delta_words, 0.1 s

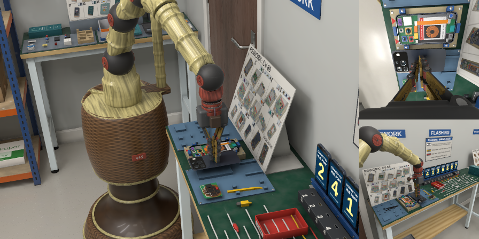R 50 921 1441, 0 100 0, 98 0 20, 1. Base. Camera 1782, -3 48 88, 100 7 0

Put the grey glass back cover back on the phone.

R right 3 up 2 away 44 tipaway 0 close 1 B500500500
